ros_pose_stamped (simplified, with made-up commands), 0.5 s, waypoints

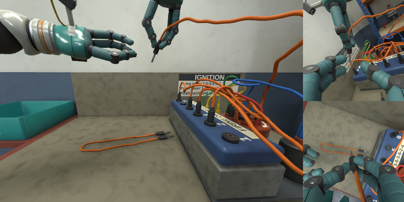R 532 -53 1170, 27 15 -95, 37 -93 -4, 2, tips 0 -13 144, 12 8 147, -12 6 146. L 501 33 1143, 36 -93 -2, -74 -27 -61, 24, tips 0 21 145, 12 -20 146, -12 -20 146. Base. Head -4 13. Camera 200 -7 1072, 97 -7 -23, -7 -100 0
right_pose: {position: {x: 0.5322, y: -0.0525, z: 1.1697}, orientation: {x: -0.971, y: -0.182, z: -0.148, w: 0.049}}
right_gripper: {position: 0.0024}
right_thumb: {thumb_x: 0.0000, thumb_y: -0.0125, thumb_z: 0.1440}
right_index: {index_x: 0.0115, index_y: 0.0079, index_z: 0.1468}
right_middle: {middle_x: -0.0115, middle_y: 0.0061, middle_z: 0.1457}
left_pose: {position: {x: 0.5013, y: 0.0325, z: 1.1430}, orientation: {x: 0.428, y: -0.574, z: 0.673, w: 0.188}}
left_gripper: {position: 0.0243}
left_thumb: {thumb_x: 0.0000, thumb_y: 0.0211, thumb_z: 0.1451}
left_index: {index_x: 0.0115, index_y: -0.0201, index_z: 0.1462}
left_middle: {middle_x: -0.0115, middle_y: -0.0204, middle_z: 0.1461}
base: {forward: 0.0000, left: 0.0000, turn_left: 0.000}
head: {pan: -0.075, tilt: 0.234}

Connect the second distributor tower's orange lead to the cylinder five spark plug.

right_pose: {position: {x: 0.5954, y: -0.1316, z: 1.1593}, orientation: {x: -0.862, y: -0.496, z: -0.047, w: -0.094}}
right_gripper: {position: 0.0000}
right_thumb: {thumb_x: 0.0000, thumb_y: 0.0080, thumb_z: 0.1339}
right_index: {index_x: 0.0115, index_y: -0.0139, index_z: 0.1349}
right_middle: {middle_x: -0.0115, middle_y: -0.0100, middle_z: 0.1367}
left_pose: {position: {x: 0.5003, y: 0.0409, z: 1.1282}, orientation: {x: 0.229, y: -0.778, z: 0.584, w: -0.047}}
left_thumb: {thumb_x: 0.0000, thumb_y: 0.0211, thumb_z: 0.1450}
left_index: {index_x: 0.0115, index_y: -0.0203, index_z: 0.1463}
left_middle: {middle_x: -0.0115, middle_y: -0.0207, middle_z: 0.1461}
base: {forward: 0.0008, left: -0.0005, turn_left: 0.000}
